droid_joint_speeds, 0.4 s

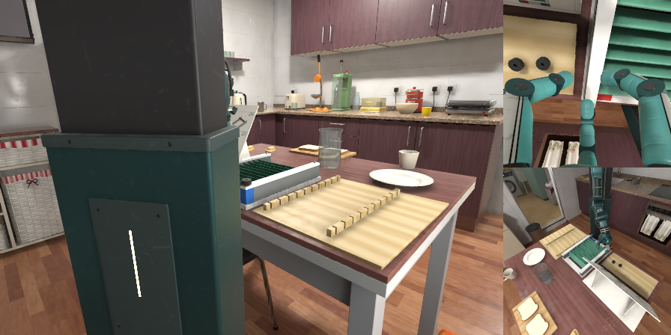R joints -16 11 97 13 -70 161, 481 137 134, 0 -1 -100, -82 -57 1, 39, tips 0 -28 152, 24 14 152, -24 14 152. Torso joints 794. Base. Camera -450 -238 322, 93 25 -26, 26 -97 -2

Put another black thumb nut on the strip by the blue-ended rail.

[-0.35, 0.47, -0.71, 0.10, 0.20, -0.18, 0.73, 0.000, 0.000, 0.000, 0.000, 0.000, 0.000, 0.000, 0.000, 0.000, 0.000, 0.000, 0.000, 0.000]
